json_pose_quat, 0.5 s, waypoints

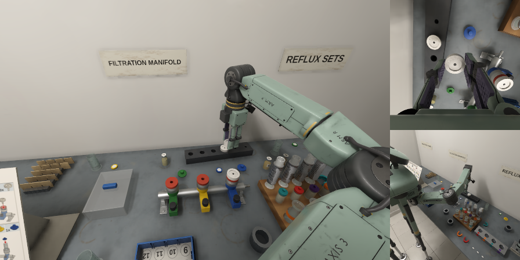R 702 -182 989, 1 -1 -100, -95 -30 -1, 39. Base. Camera 245 -7 1353, 83 -7 -55, -8 -100 0
{"arm": {"position": [0.702, -0.182, 0.989], "rotation": [0.001, -0.807, 0.591, -0.007], "gripper": 0.039}, "base": [0.000, 0.000, 0.000]}

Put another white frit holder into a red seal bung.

{"arm": {"position": [0.563, -0.064, 1.025], "rotation": [0.002, -0.806, 0.591, -0.002], "gripper": 0.030}}
